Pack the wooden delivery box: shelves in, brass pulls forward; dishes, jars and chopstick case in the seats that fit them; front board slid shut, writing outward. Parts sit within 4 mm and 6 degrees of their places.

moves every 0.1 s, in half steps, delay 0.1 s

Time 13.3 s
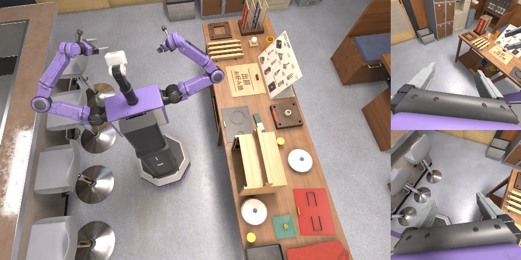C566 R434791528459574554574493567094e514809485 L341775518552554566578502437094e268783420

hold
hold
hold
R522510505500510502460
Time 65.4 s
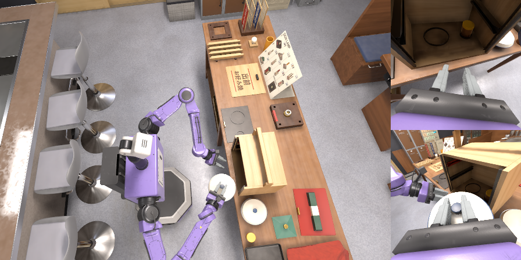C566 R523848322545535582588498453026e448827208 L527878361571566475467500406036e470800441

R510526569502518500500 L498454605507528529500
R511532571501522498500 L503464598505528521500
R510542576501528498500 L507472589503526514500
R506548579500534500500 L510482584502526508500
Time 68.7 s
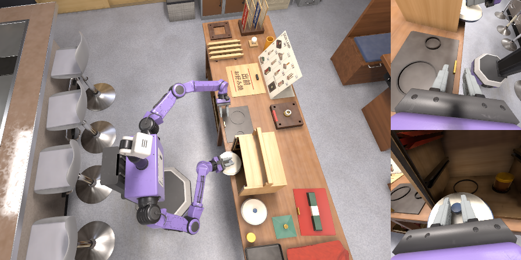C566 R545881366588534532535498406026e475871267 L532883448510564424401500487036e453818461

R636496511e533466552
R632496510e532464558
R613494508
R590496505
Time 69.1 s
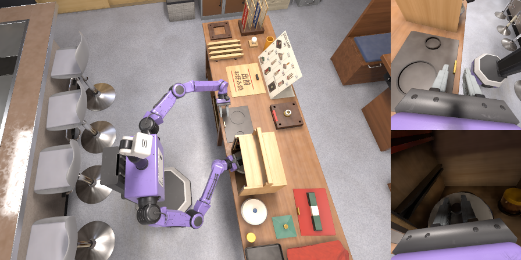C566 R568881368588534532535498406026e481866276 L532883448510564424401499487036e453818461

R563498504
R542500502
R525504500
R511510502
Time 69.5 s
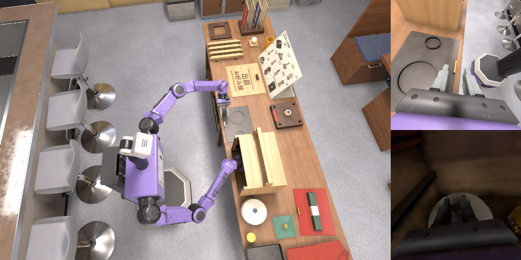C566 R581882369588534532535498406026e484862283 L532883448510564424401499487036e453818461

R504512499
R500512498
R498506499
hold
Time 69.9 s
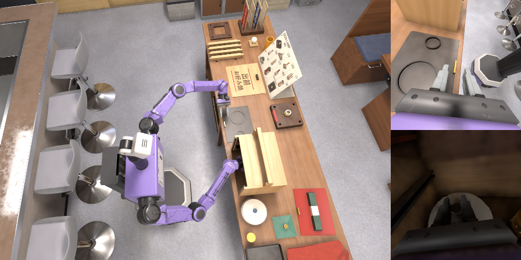C566 R583884369588534532535498406026e484862284 L532883448510564424401499487036e453818461

hold
hold
R500504500498500500520
hold
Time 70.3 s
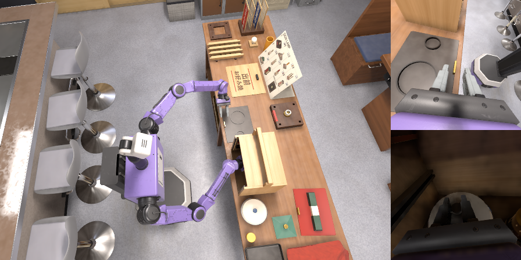C566 R582884369588534532535498406026e484862284 L532883448510564424401500487036e453818460

hold
R500500500
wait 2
R479498497
R453496495 L500498498500500498500
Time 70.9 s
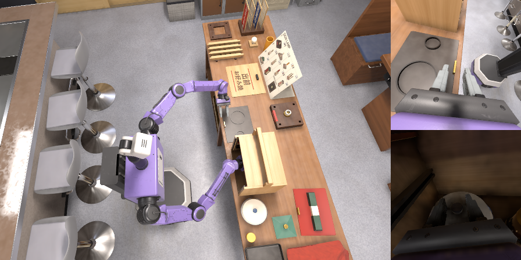C566 R582884369588534532535498406046e484862284 L532883448510564424401500487036e453818461

R420496490e480532451
R394492488e472538443
R375492486e468538442
R370490488e468534444 L498498500
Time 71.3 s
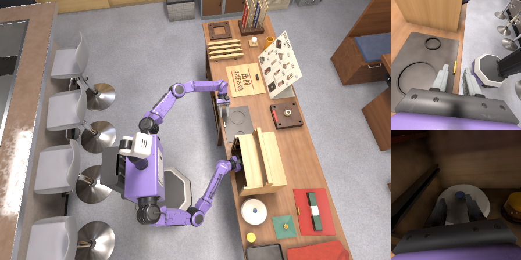C566 R566883368588534532535498406046e480868275 L532883448510564424401500487036e453818461

R367492486e468530450
R367494486e467528456
R365492485e468524460
R366492480500502502534e467522465
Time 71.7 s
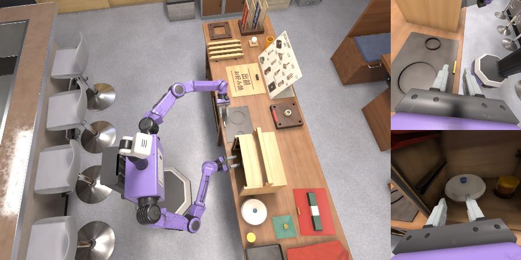C566 R547882366588534532535498406046e476871269 L532883448510564424401500487036e453818461

R376492464500508502500e467520465
R395492441501516504500e468518460
R433496407499526504500e470510454
R469498380499536506500e474502444
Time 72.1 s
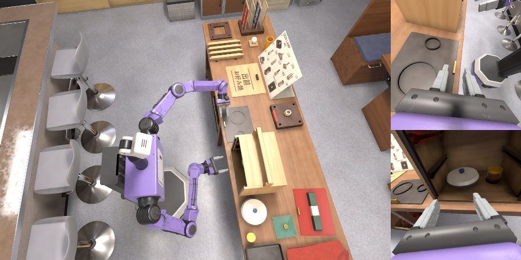C566 R528880359589535528531499405080e470875262 L532883448510564424401500487036e453818461

R504500361498544509500e480494441
R528502351498548511500e486486440
R542502348500550510500e488482441
R548502347500550510500e490478443
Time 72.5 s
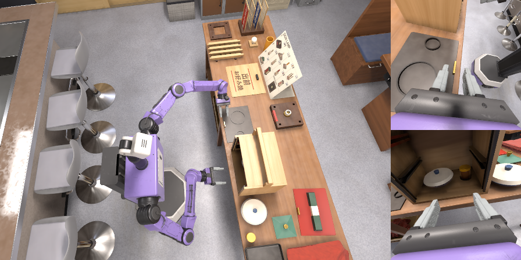C566 R528880337592540507508499400080e467874253 L532883448510564424401500487036e453818461

R548502347500550510500e491476447
R550502346500552508500e494472450
R550500348502552508500e496472456
R551500350502552508500e499472461
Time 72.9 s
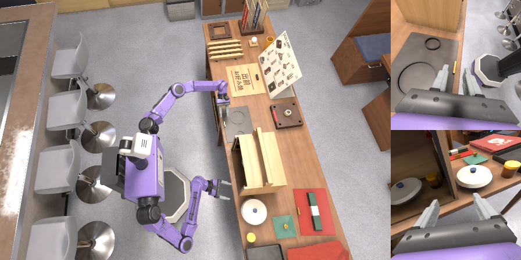C566 R536881312588544483481499402080e465870243 L532883448510564424401500487036e453818461

R554498354504552509500e502472467
R554498356504552507500e506472472
R555498359504552507500e514464474
R555498361504552507500e521458476
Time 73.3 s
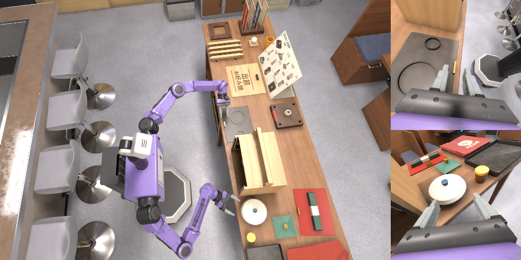C566 R545881289577549460454500411080e465866237 L532883448510564424401500487036e453818461

R558496363506552507500e528450479
R555496370506550507500e527452483
R546496390505542505500e522462491
R536496417505532503500
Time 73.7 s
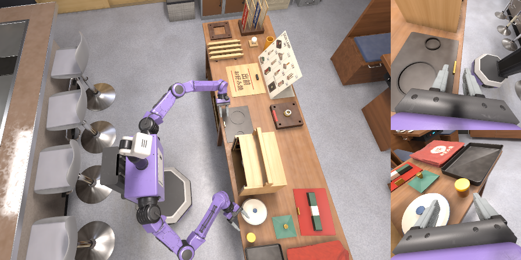C566 R554880267561553441430500428080e469859234 L532883448510564424401500487036e453818461

R521498452
hold
R503500493
hold
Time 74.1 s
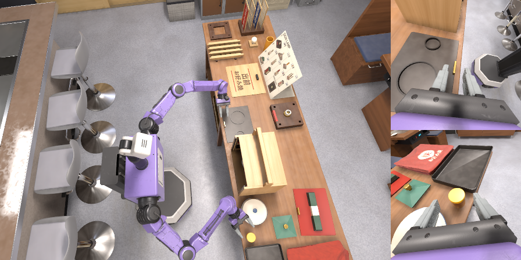C566 R558880259554555436423501436080e471856233 L532883448510564424401500487036e453818461

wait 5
R502500500
hold
hold
hold
hold
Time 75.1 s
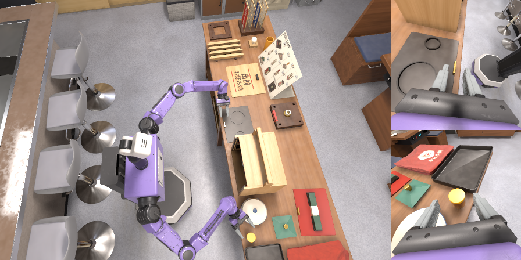C566 R558880258554555436423501436080e471856233 L532883448510564424401500487036e453818461

L502514489
L503532479
L504552466
L504562464
L503560469
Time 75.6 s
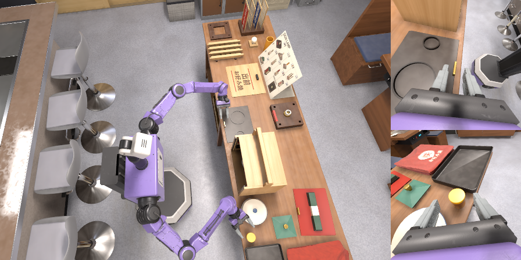C566 R558880258554555436423501436080e471856233 L532887445510564424401500487036e454819460

L503550477
L503536485
L502524491
L501514496
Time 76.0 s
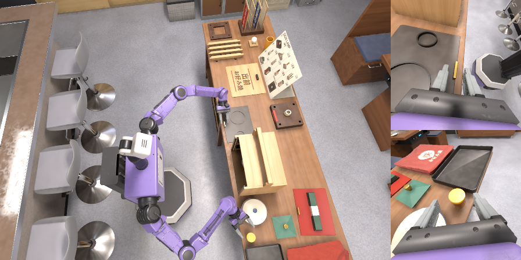C566 R558880258554555436423501436080e471856233 L533896441510564424401500487036e456824459

hold
hold
L500500500500500502464
hold
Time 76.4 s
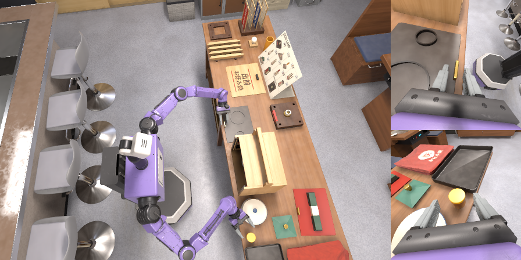C566 R558880258554555436423501436080e471856233 L533897440510564424401500487036e456824459

hold
L500500500500500500500
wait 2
L500482500
L498466500
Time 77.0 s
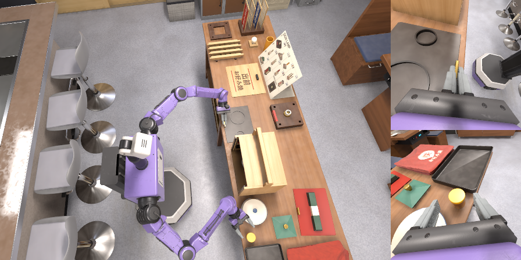C566 R558880258554555436423501436080e471856233 L533897440510564424401500487007e456824459

L490454500
L473452500
L441450502500498498500
L408448501500496498500
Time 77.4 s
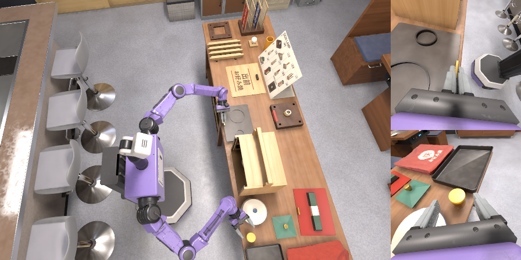C566 R558880258554555436423500436080e471856233 L529890440510565424401499487007e450819463

L383448501500494498500
L368448497498494499500
L364450489498496499500
R498500500 L364452481498498499500
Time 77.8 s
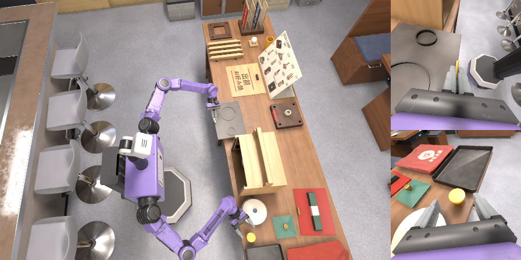C566 R558880258554554436423501436080e471856233 L512883441513565425402499483007e430817470

L368456465
L374460448498502499500
L389468422498508499500
L408476397498512499500
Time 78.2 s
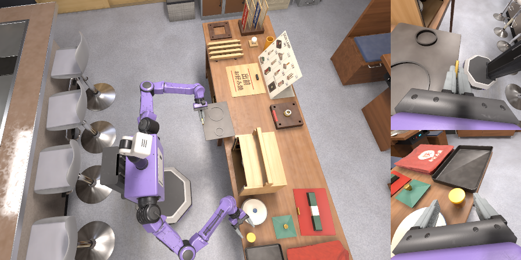C566 R558880259554554436423500436080e471856233 L491876435513565425402499482007e403828471

L434486376500516498500
L457492364500516498500
L478496357500514498500
L492496356498510499500
